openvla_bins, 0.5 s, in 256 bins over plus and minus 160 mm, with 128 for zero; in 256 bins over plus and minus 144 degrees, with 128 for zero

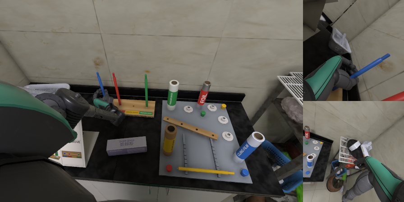R 567 66 211, 0 70 71, 52 -61 60, 96, tips 15 -12 123, 21 106 124, 4 106 125, -13 107 122, -28 104 102. L -280 -55 855, -6 -70 72, 100 -7 2, 13, tips 15 -32 125, 24 -60 126, 7 -61 125, -10 -43 56, -22 -42 51. Base. Head 31 45. Camera 1496, 0 -70 -71

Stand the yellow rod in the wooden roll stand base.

128 128 128 128 128 128 255 128 128 128 128 128 128 128 128 128 128 128 128 128 128 128 128 128 128 128 128 128 76 128 134 128 128 123 128 128 123 128 128 129 134 128 130 134 128 128 128 128 128
